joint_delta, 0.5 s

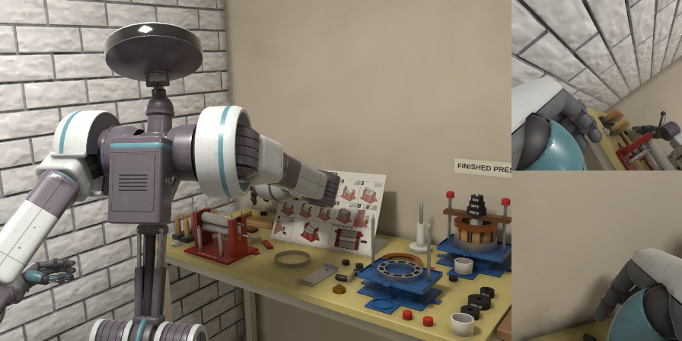R joints 80 27 -75 78 13 -67 131, 957 -93 85, 56 35 -75, 56 -83 4, 26, tips 21 26 153, 22 89 155, 9 55 93. L joints -47 1 44 122 140 -65 -24, 135 369 82, 46 -89 -4, -89 -46 -3, 60, tips 21 -18 153, 30 -98 155, 6 -98 154. Torso joints 516. Base. Camera -1166 -510 675, 96 20 -20, 19 -98 -5

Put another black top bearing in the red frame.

R445461528466368449704495t500504499i500498500m500500500 L500500500499500500500499t500500500i500500500m500500500 B500500500
